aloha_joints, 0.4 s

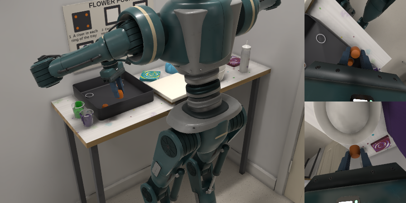R joints 86 79 -107 119 68 -96 -21, 312 -435 138, -18 -40 -90, 91 -42 0, 31. L joints 54 56 -75 127 -101 88 -82, 289 177 115, -21 -11 -97, -49 87 0, 31. Torso joints 459. Base. Camera -763 720 758, 71 -48 -51, -57 -82 -3
[0.946, 0.971, -1.308, 2.222, -1.766, 1.536, -1.429, 0.28, 1.497, 1.375, -1.875, 2.084, 1.193, -1.679, -0.370, 0.28, 0.459, 0.000, 0.000, 0.000]

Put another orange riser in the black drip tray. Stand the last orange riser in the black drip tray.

[0.979, 0.968, -1.212, 2.014, -1.705, 1.489, -1.213, 0.23, 1.510, 1.058, -1.844, 2.111, 1.412, -1.769, 0.104, 0.23, 0.460, 0.000, 0.000, 0.000]
